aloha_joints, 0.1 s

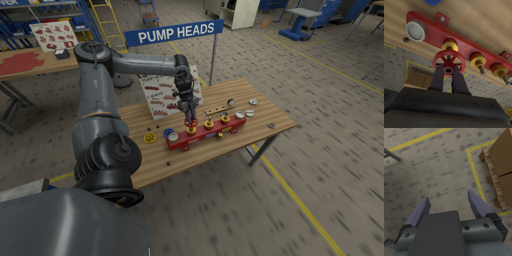R joints -29 18 -14 131 6 -72 17, 348 -219 848, 48 0 -88, 0 -100 0, 94. L joints 42 108 -56 105 -66 25 28, 310 562 1034, 11 -27 -96, 92 38 0, 22. Torso joints 467. Base. Head 75 52. Camera 180 73 1594, 16 60 -78, 96 -26 0
[0.730, 1.882, -0.976, 1.834, -1.156, 0.432, 0.484, 0.24, -0.504, 0.314, -0.240, 2.282, 0.108, -1.249, 0.289, 1.00, 0.467, 0.000, 0.000, 0.000, 1.305, 0.900]

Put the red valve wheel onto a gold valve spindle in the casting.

[0.725, 1.876, -0.990, 1.832, -1.139, 0.425, 0.483, 0.12, -0.504, 0.314, -0.239, 2.282, 0.108, -1.249, 0.288, 1.00, 0.467, 0.000, 0.000, 0.000, 1.304, 0.901]
